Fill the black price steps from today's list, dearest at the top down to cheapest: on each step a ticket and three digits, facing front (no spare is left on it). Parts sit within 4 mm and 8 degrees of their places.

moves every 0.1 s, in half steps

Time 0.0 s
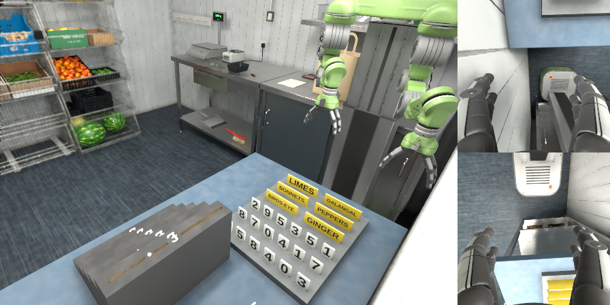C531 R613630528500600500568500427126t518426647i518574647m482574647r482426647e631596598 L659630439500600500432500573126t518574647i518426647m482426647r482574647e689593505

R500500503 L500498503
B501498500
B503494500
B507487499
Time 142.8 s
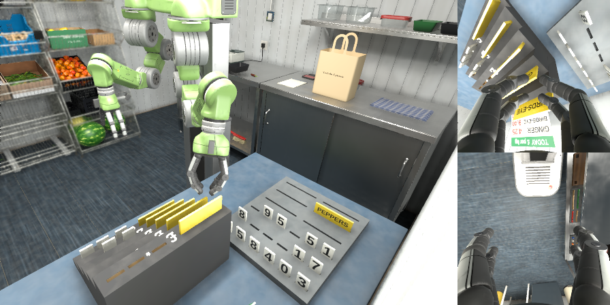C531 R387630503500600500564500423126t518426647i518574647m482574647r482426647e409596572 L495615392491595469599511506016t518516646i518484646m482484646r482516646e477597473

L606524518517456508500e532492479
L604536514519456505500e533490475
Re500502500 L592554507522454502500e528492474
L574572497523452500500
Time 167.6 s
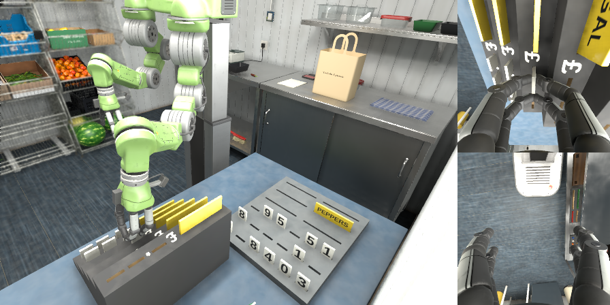C531 R387630503500600500564500423126t518426647i518574647m482574647r482426647e409596572 L449633367488598487571499430001t518508646i518491647m482495646r482505645e465597448

Lt500501500i500499500m500499500r500501500
Lt500502500i500499500m500499500r500501500
Lt500502500i500498500m500498500r500502500
Lt500503500i500497500m500498500r500502500
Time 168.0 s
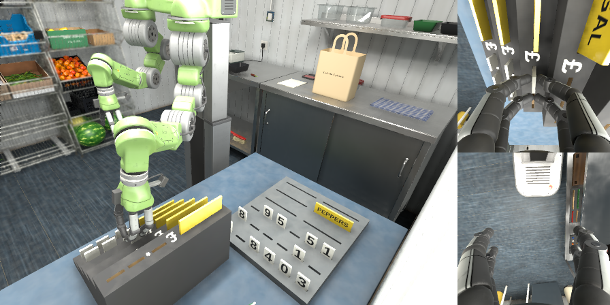C531 R387630503500600500564500423126t518426647i518574647m482574647r482426647e409596572 L449633367488598487571499430006t518511647i518489647m482492646r482508646e465597448

hold
Lt500501500i500499500m500497500r500503500
Lm500497501
Lt500502500i500499500m500495501r500505501
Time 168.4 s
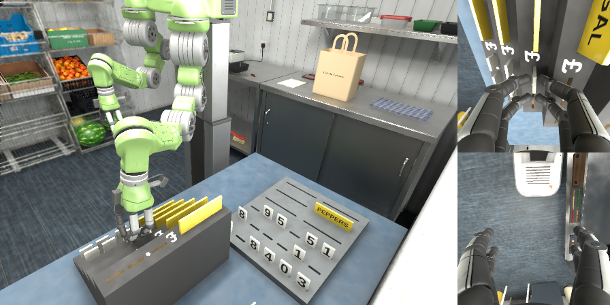C531 R387630503500600500564500423126t518426647i518574647m482574647r482426647e409596572 L449633367488598487571499430010t518513647i518487647m482489646r482511646e465597448

L499492504
L501486506i500498500m500497500
L507468508498498503500t500502500i500497500m500497500r500503500
L518448512495494506500
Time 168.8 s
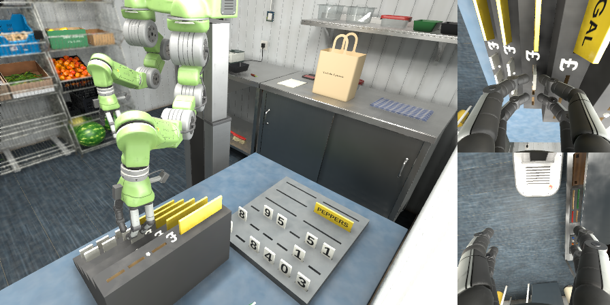C531 R386630503500600500564500423126t518426647i518574647m482574647r482426647e409596572 L449628368487598486572500431014t518515647i518485647m482485647r482515647e466596448

L544438522488488511500
L567440535486480514500
L582448545486474517500
L588456550489472517500
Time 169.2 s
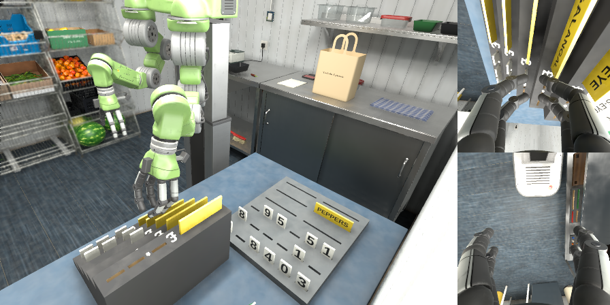C531 R387630503500600500564500423126t518426647i518574647m482574647r482426647e409596572 L463616375479594473582501442016t518516647i518484647m482484647r482516646e472595457

L590468557493470515500
L591478559499466514500
L590492564503462512500e520504555
L586504568506460512500e514512550
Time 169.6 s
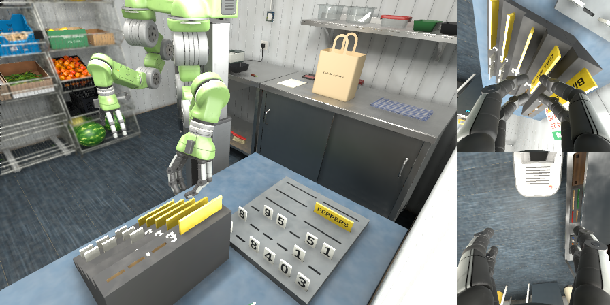C531 R387630503500600500564500423126t518426647i518574647m482574647r482426647e409596572 L482613387478591466593510465016t518516647i518484647m482484647r482516646e477596470

L582520570511458512500e508514547
L576532571517454508500e502508542
L572546567521452506500
L569558565523450506500
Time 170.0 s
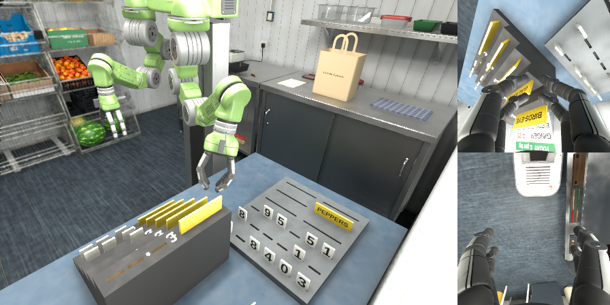C531 R387630503500600500564500423126t518426647i518574647m482574647r482426647e409596572 L498620402482594470598518499016t518516647i518484647m482484647r482516646e478598479

L568564556526446503500
L568564546528444500500
L565562534530446498500
L561558526527448496500
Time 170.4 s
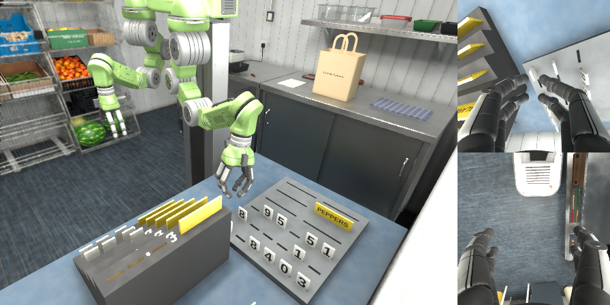C531 R387630504500600500564500423126t518426647i518574647m482574647r482426647e409596572 L512634411491598484590515540016t518516647i518484647m482484647r482516646e478599482

L553552517523454493500
L544548512522458492500
L531544506519462492500
L519540502513470493500
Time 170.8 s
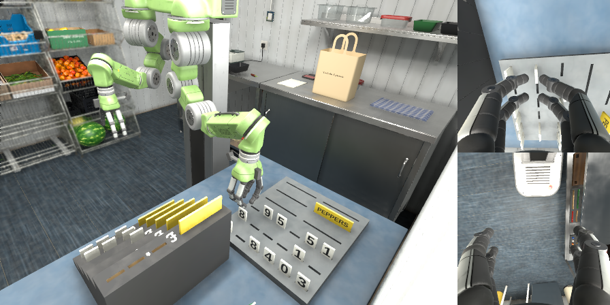C531 R387630503500600500564500423126t518426647i518574647m482574647r482426647e409596572 L521644413498600498574503567016t518516647i518484647m482484647r482516646e481601478

L512532502507480495500
L504524501502490497500
L500512503
hold
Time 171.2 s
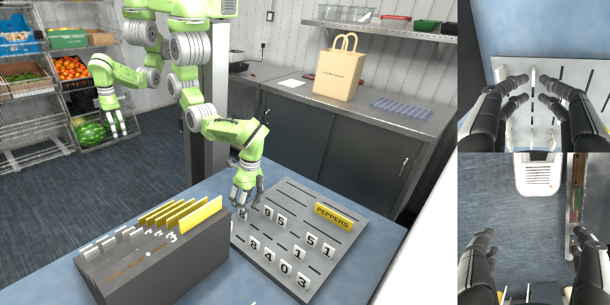C531 R387630503500600500564500423126t518426647i518574647m482574647r482426647e409596572 L522649413500600500570500572016t518516647i518484647m482484647r482516646e482603477

hold
L499500502
L499502502
L499512502
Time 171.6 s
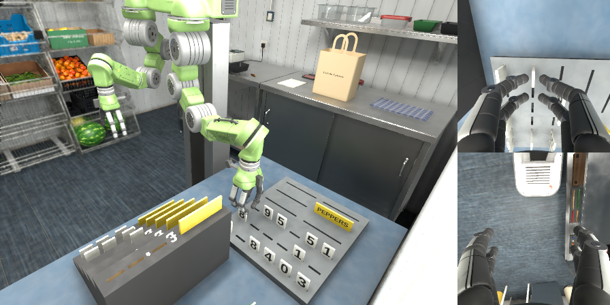C531 R387630503500600500564500423126t518426647i518574647m482574647r482426647e409596572 L522649413500600500570500572016t518516647i518484647m482484647r482516646e481603477

L497524500t500498500i500502500m500502500r500498500
L497530500t500496499i500506498m500506498r500495499
L500524500t500499500i500502500m500501500r500499500
L500514503
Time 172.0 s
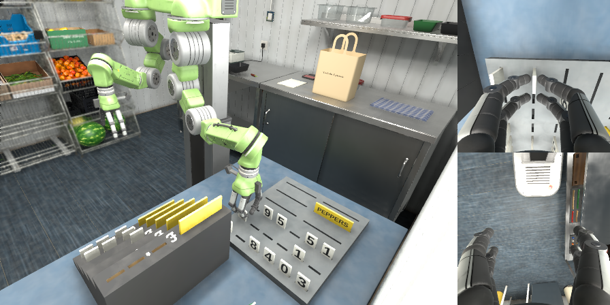C531 R387630503500600500564500423126t518426647i518574647m482574647r482426647e409596572 L522655413500600500570500572011t518514646i518487646m482487646r482513646e481605477

L500504503
Li500499500m500499500
Lt500497500i500503500m500503500r500498500
Lt500495500i500505500m500505500r500496500
Lt500495500i500505500m500505500
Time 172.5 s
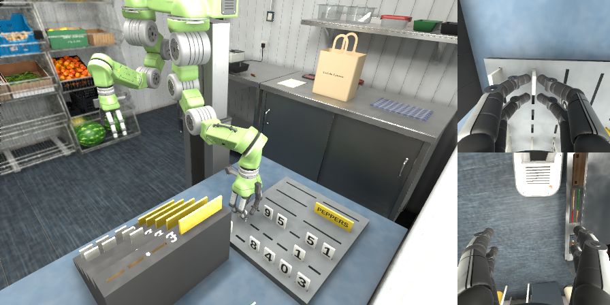C531 R387630503500600500564500423126t518426647i518574647m482574647r482426647e409596572 L522655413500600500570500572008t518512647i518488647m482488647r482513646e481606477

Lt500495500i500506500m500505500r500496500
Lt500495500i500506500m500505500r500496500
Lt500500499i500501500m500505500r500496501
Lt500500499i500500499r500495500
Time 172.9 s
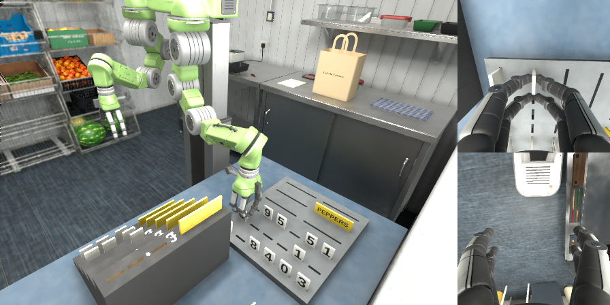C531 R387630503500600500564500423126t518426647i518574647m482574647r482426647e409596572 L522655413500600500570500572003t518509648i518490648m482493647r482509647e481606477

Lt500496499i500505498m500502499r500499499
Lt500489496i500515494m500511494r500490494
Lt500483492i500524488m500520488r500481489
Lt500480490i500530484m500525485r500476486
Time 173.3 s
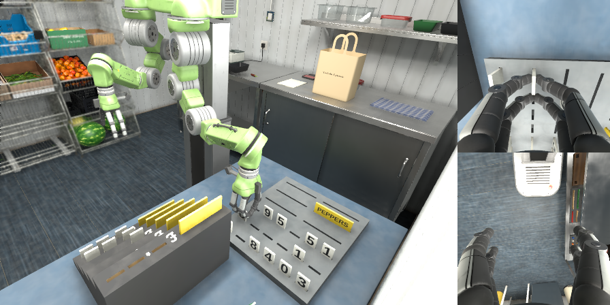C531 R387630503500600500564500423126t518426647i518574647m482574647r482426647e409596572 L522655413500600500570500572001t518508647i518491647m482495646r482507645e481606477

Lt500480490i500529484
Lt500481490
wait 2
L499492502
L499484502
L500482503
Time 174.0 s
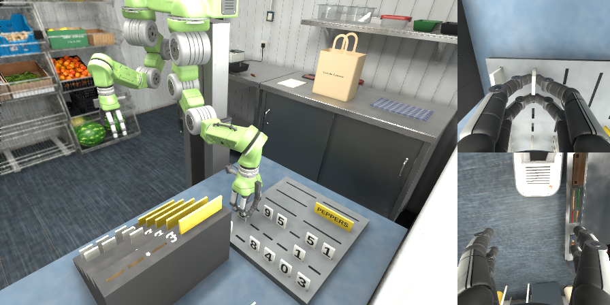C531 R387630503500600500564500423126t518426647i518574647m482574647r482426647e409596572 L522654413500600500570500571000t518508647i518492647m482496645r482506645e481605477

L500482503
L499482502
L499482502
L500478503
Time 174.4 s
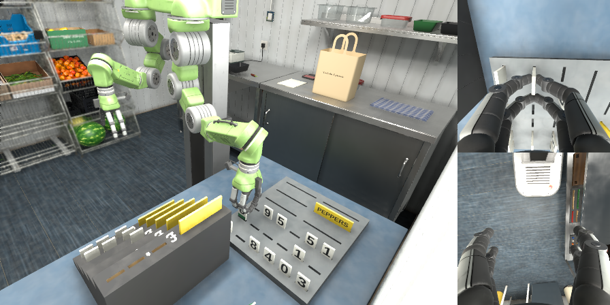C531 R387630503500600500564500423126t518426647i518574647m482574647r482426647e409596572 L522650413500600500570500571000t518508647i518492647m482496645r482506645e481603477

L500476503
hold
L499494502
hold
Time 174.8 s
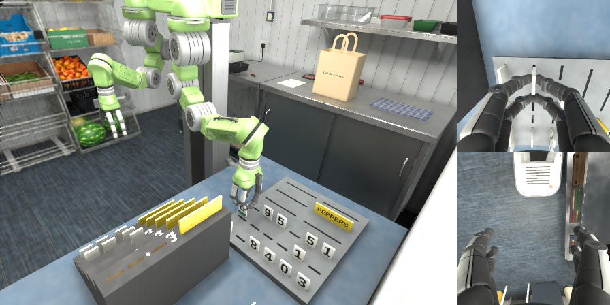C531 R387630503500600500564500423126t518426647i518574647m482574647r482426647e409596572 L522647413500600500570500572000t518508647i518492647m482496645r482506645e481602477

hold
hold
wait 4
L498472499497510490500
L497444495494520482500
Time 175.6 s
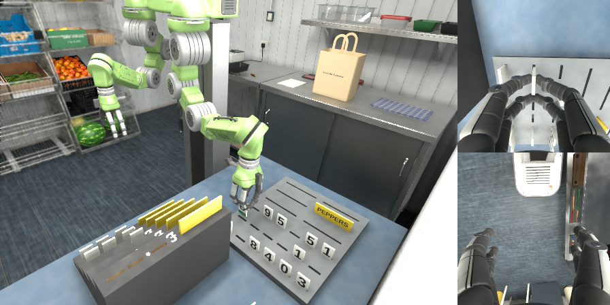C531 R387630503500600500564500423126t518426647i518574647m482574647r482426647e409596572 L522646413502600499572499570000t518508647i518492647m482496645r482506645e481602477

L493430489491526475500
L490430484490530471500
L483424476491536467500
L475416467491540463500e485512496
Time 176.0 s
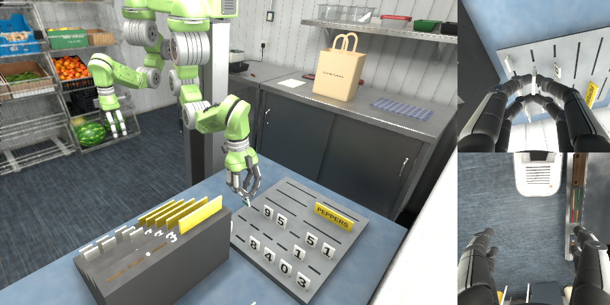C531 R387630503500600500564500423126t518426647i518574647m482574647r482426647e409596572 L520630409522597489584487553000t518508647i518492647m482496645r482506645e477601479

L459416462493542461500
L444420458496544461500
L424432460497542462500
L409446466499540463500
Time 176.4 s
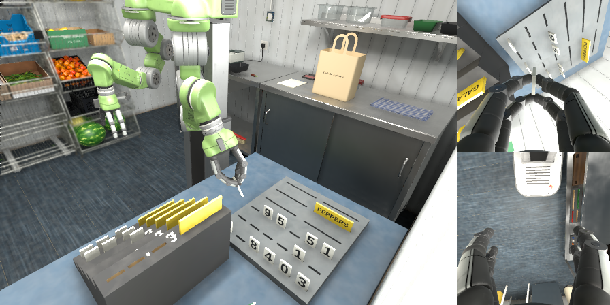C531 R387630503500600500564500423126t518426647i518574647m482574647r482426647e409596572 L509613400543587476589463526000t518508647i518492647m482496645r482506645e473604477

L399464473501538467500
L394476479502538471500
L389490486506536477500
L388500490509536479500
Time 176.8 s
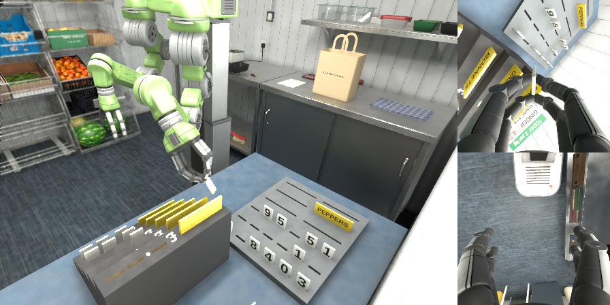C531 R386630503500600500564500423126t518426647i518574647m482574647r482426647e409596572 L487608394553577464582443501000t518508647i518492647m482496645r482506645e467606477

L389508491509534482500e472510493
L389514491510532487500
L392520488511532493500
L394524485512532497500
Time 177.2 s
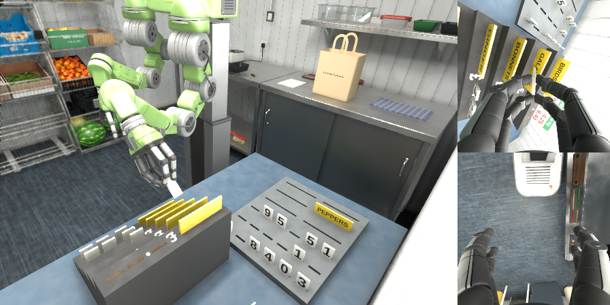C531 R386630503500600500564500423126t518426647i518574647m482574647r482426647e409596572 L463610391552574457573435477000t518508647i518492647m482496645r482506645e461607475

L398530478514532501500
L402534468515530507500
L413540452516530512500
L427542437516528515500
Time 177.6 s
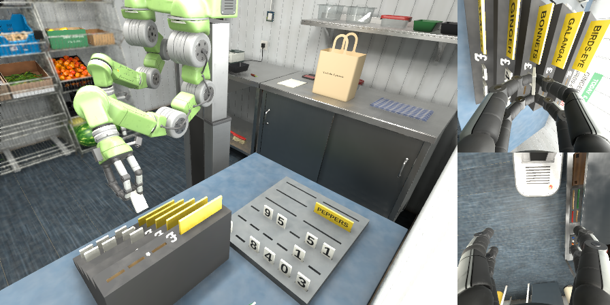C531 R386630503500600500564500423126t518426647i518574647m482574647r482426647e409596572 L442618384540580455567441455000t518508647i518492647m482496645r482506645e454605468

L453540424517526521500
L476536417514524524500
L496526428511520522500
L510518446508514519500
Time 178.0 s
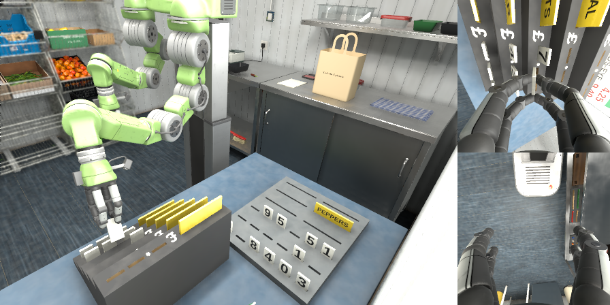C531 R386630503500600500564500423126t518426647i518574647m482574647r482426647e409596572 L434626368521589459565456438000t518508647i518492647m482496645r482506645e452602456

L513514464504506514500
L512512479
L506506492499502502500
hold
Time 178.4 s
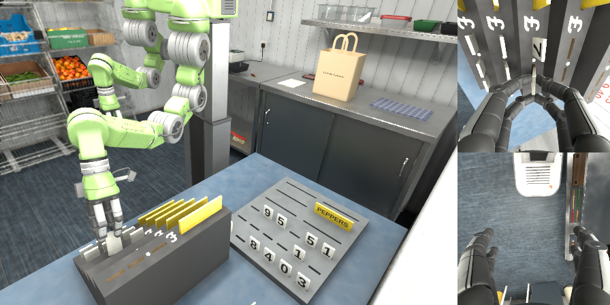C531 R387630503500600500564500423126t518426647i518574647m482574647r482426647e409596572 L436629362515591461565461435000t518508647i518492647m482496645r482506645e454602453

hold
hold
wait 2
L503498502
hold
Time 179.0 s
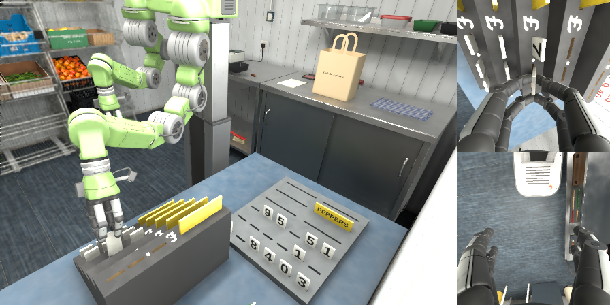C531 R387630503500600500564500423126t518426647i518574647m482574647r482426647e409596572 L436629362515591460565461435000t518508647i518492647m482496645r482506645e454602453

hold
hold
L502502501503498502500
L502506501505498504500
L501506506
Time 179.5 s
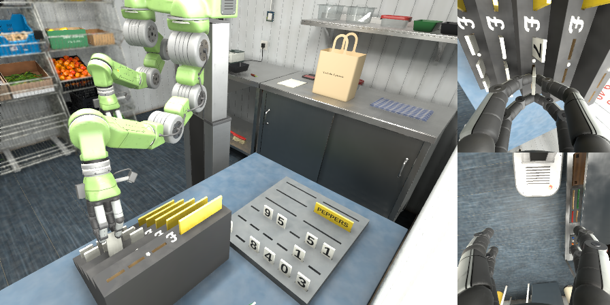C531 R386630503500600500564500423126t518426647i518574647m482574647r482426647e409596572 L436630362514591462566463435000t518508647i518492647m482496645r482506645e454601452

L503504510503500502500
L505500504515498507500
L509500492527496511500
L509498482533496513500
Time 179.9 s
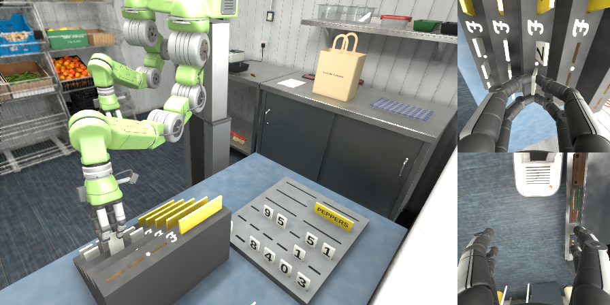C531 R387630504500600500564500423126t518426647i518574647m482574647r482426647e409596572 L437631362510595472568473432000t518507647i518492647m482496645r482506645e455598448

L511504480536496516500
L510512477537498514500
L509518479534498512500
L507514488521498509500
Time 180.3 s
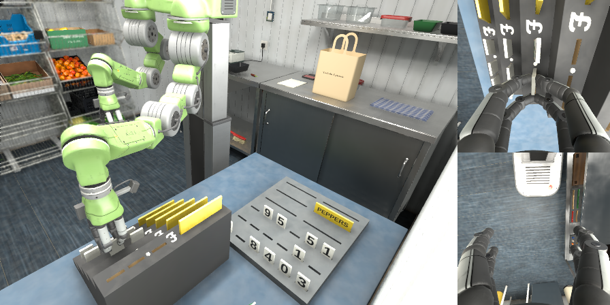C531 R387630503500600500564500423126t518426647i518574647m482574647r482426647e409596572 L439633358501600498571498430000t518507647i518492647m482496645r482506645e456585433

L502504497508500503500
hold
hold
Lt500486493i500522489m500518490r500482491
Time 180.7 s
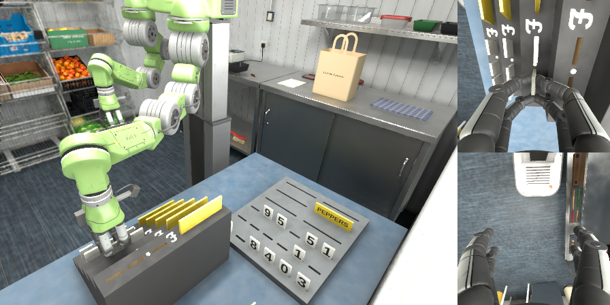C531 R387630503500600500564500423126t518426647i518574647m482574647r482426647e409596572 L439634358499600502571502430000t518507647i518492647m482496645r482506645e456583431

Lt500495498i500508497m500506497r500494497
L500498503t500501500i500499500m500499500r500501500
Lt500501500i500499500m500499500r500501500
Lt500502500i500498500m500499500r500502500
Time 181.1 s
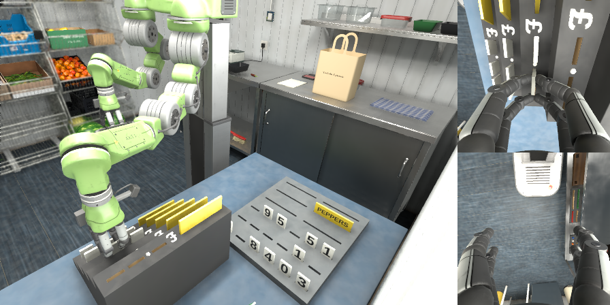C531 R387630503500600500564500423126t518426647i518574647m482574647r482426647e409596572 L439634357499600502571502430004t518509647i518490648m482494646r482508646e456583431

Lt500502500i500498500m500498500r500502500
Lt500504500i500497500m500497500r500504500
Lr500504500
Lt500501500r500504500
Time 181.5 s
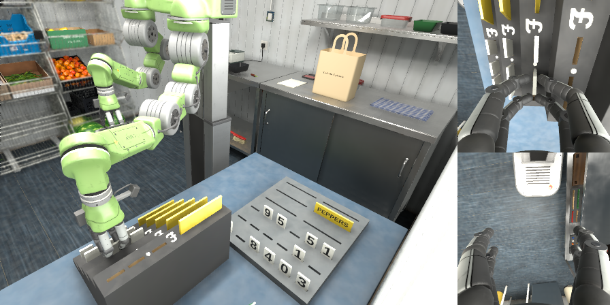C531 R386630503500600500564500423126t518426647i518574647m482574647r482426647e409596572 L439634358499600501571501430010t518513647i518487648m482491646r482510645e456583431

Lr500504500
Lt500501500i500497500m500497500r500506501
L500494503i500498499m500496500r500508502
L502486504m500495500r500509502
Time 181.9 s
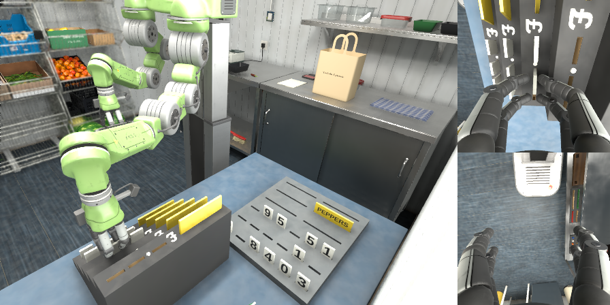C531 R386630503500600500564500423126t518426647i518574647m482574647r482426647e409596572 L439633358499600501571501430013t518514647i518485647m482488646r482514645e456583431

L508466503500496500500t500502499i500499499m500495500r500510502
L516444502500492500500r500505501
L538428500499486502500t500502500m500498501r500499501
L561424500500478500500r500496500
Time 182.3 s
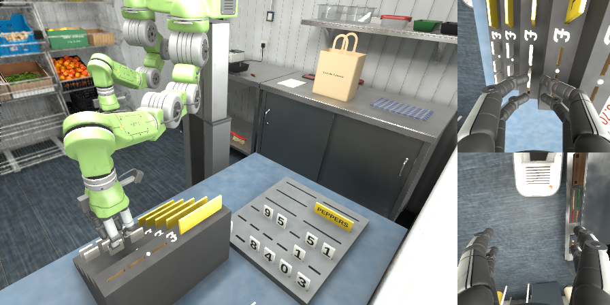C531 R386630503500600500564500423126t518426647i518574647m482574647r482426647e409596572 L445621357499600501577501436016t518516646i518484647m482484646r482519647e458577431

L580430502500472500500
L592438504500470500500
L599450510500468500500e543472504
L604456514501466498500e546478506
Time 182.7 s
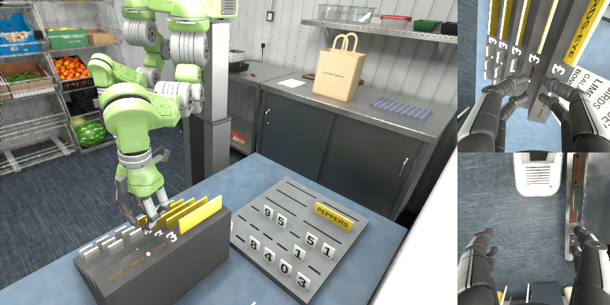C531 R387630503500600500564500423126t518426647i518574647m482574647r482426647e409596572 L464609358499600500589501455016t518516647i518484647m482484647r482517647e467569432

L605466519501466498500
L607476523500466500500
L607488529500464500500
L606494533501462498500
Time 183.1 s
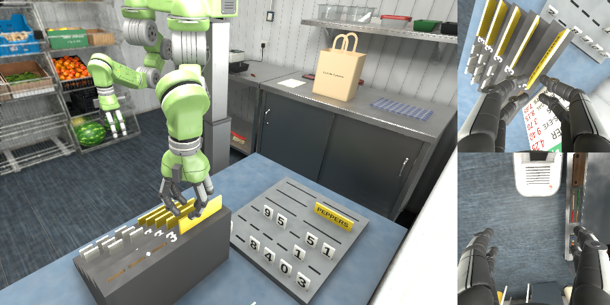C531 R387630503500600500564500423126t518426647i518574647m482574647r482426647e409596572 L487605363498600500598501480016t518516647i518484647m482484647r482517647e477566435

L605504538501462498500
L603512541501462498500
L600522544501462498500
L597528549500462497500
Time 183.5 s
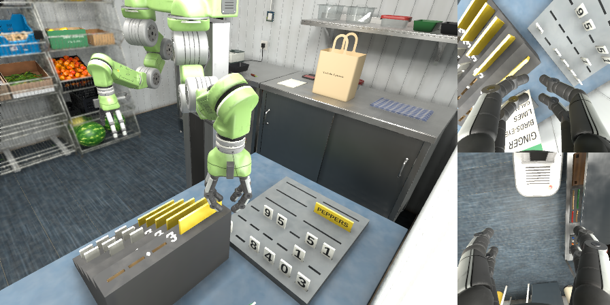C531 R387630503500600500564500423126t518426647i518574647m482574647r482426647e409596572 L509609372499600500600501508016t518516647i518484647m482484647r482517647e486567441

L593534551498464499500
L589540553500464500500
L586548556501464498500e530540529
L582552558501464498500e528546530
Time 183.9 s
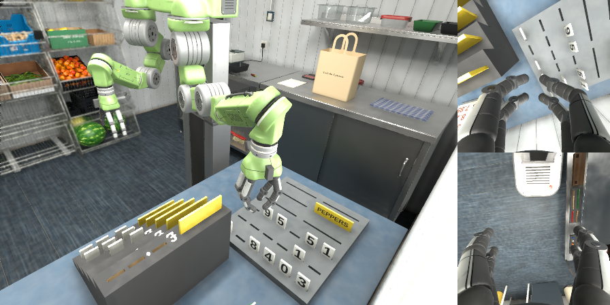C531 R387631503500600500564500423126t518426647i518574647m482574647r482426647e409596572 L528619383499600500594501534016t518516647i518484647m482484647r482517647e493574448

L576556558501464498500
L571558559498466499500
L567566561498468499500
L562568560501468498500
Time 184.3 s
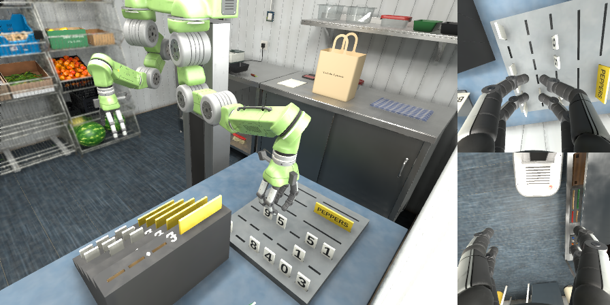C531 R387630503500600500564500423126t518426647i518574647m482574647r482426647e409596572 L543632395499600499583501556016t518516647i518484647m482484647r482517647e498584455

L555568556501470498500
L546566552501474498500
L533556542501482498500
L522542530498488499500
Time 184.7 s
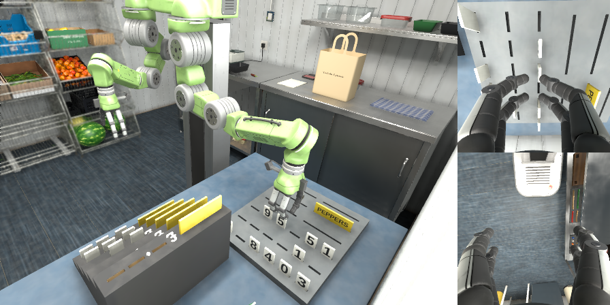C531 R387630503500600500564500423126t518426647i518574647m482574647r482426647e409596572 L551645404499600500572500569016t518516647i518484647m482484647r482517647e500591461

L515528520498492499500
L507520513
L502510507
hold
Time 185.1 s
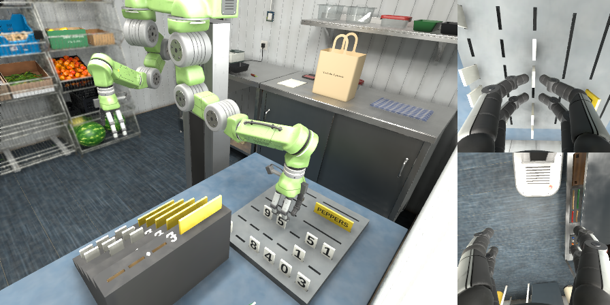C531 R387630503500600500564500423126t518426647i518574647m482574647r482426647e409596572 L553649407500600500570500571016t518516647i518484647m482484647r482517647e500594462

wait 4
L497498500
hold
hold
hold
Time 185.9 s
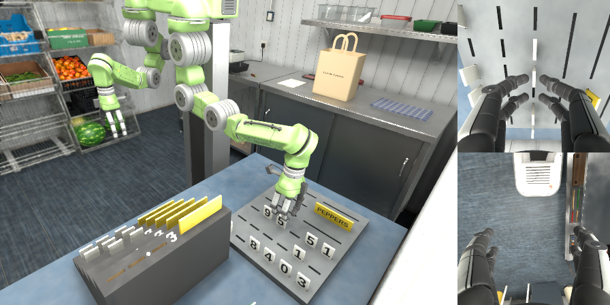C531 R387630503500600500564500423126t518426647i518574647m482574647r482426647e409596572 L553649406500600500570500571016t518516647i518484647m482484647r482517647e500594462

L499514502
L499528502t500498500i500502500m500502500r500498500
L499530502t500496499i500506498m500506498r500494498
L499522502t500498500i500501500m500501500r500498500
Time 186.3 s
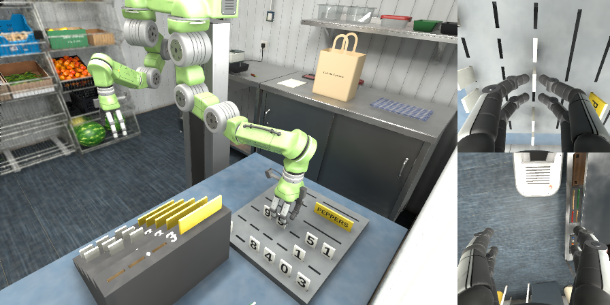C531 R387630503500600500564500423126t518426647i518574647m482574647r482426647e409596572 L553654406500600500570500571013t518515647i518486646m482486647r482515646e500595462

L499514502
L499504502i500498501
hold
Lt500497500i500502500m500503500r500497500
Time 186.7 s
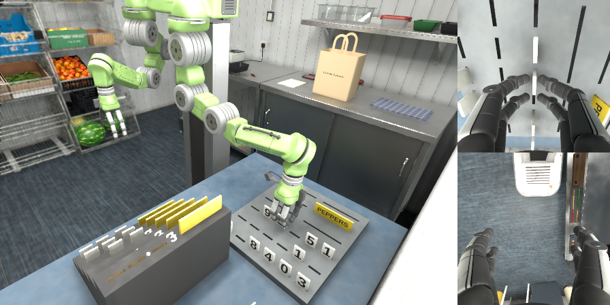C531 R387630503500600500564500423126t518426647i518574647m482574647r482426647e409596572 L553655406500600500570500571012t518514647i518486647m482486647r482514647e500596462

Lt500495500i500505500m500505500r500495500
Lt500495500m500505500r500495500
Lt500495500i500505500m500506500r500495500
Lt500495500i500505500m500506500r500495500
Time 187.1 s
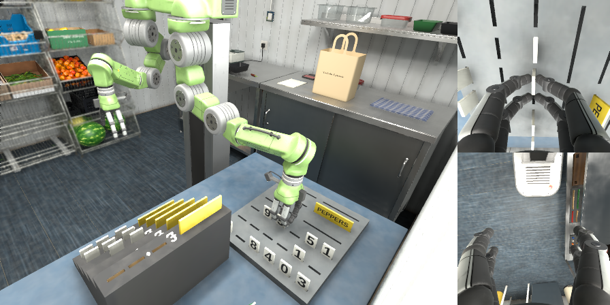C531 R387630503500600500564500423126t518426647i518574647m482574647r482426647e409596572 L553655406500600500570500571003t518509647i518490647m482492647r482509647e500596462

Lt500500499i500501500r500495500
Lt500493497i500510495m500508496r500492496
Lt500487493i500520489m500517490r500483490
Lt500481490i500527485m500524485r500476485
